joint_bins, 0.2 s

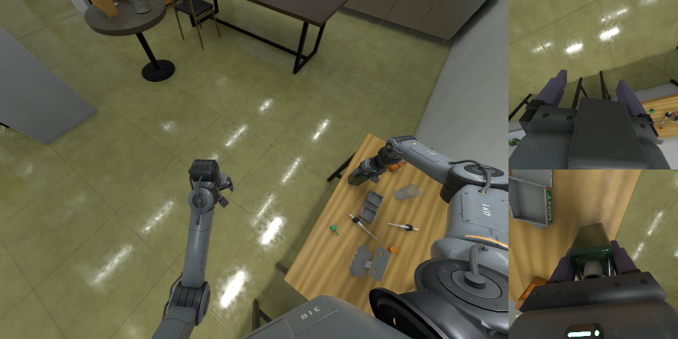R joints 38 69 -76 50 -52 9 107, 326 -689 807, 0 0 -100, 58 81 0, 62. L joints 17 -7 -28 97 4 -115 25, 462 31 978, 0 0 -100, 0 -100 0, 94. Torso joints 531. Camera 216 -23 1642, 39 -16 -91, -38 -92 0

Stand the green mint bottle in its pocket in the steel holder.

128 128 128 128 128 128 128 157 128 128 128 128 128 128 128 255 128
